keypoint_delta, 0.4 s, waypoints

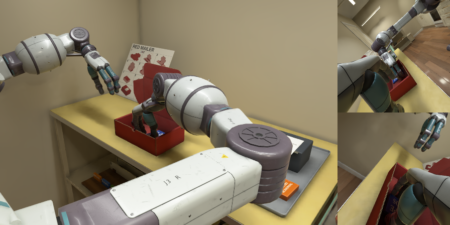R -84 494 933, 5 100 5, -68 -1 74, 53, tips 21 19 153, 30 93 155, 6 93 154. L -256 370 1096, 28 95 -10, -65 27 71, 77, tips 22 -9 153, 30 -106 155, 6 -107 154. Base. Camera 1377, 0 40 92, 100 0 0

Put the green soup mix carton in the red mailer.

R513422487512499487490499513t500491500i500512500m500511500 L500500500t500500500i500500500 B500500500
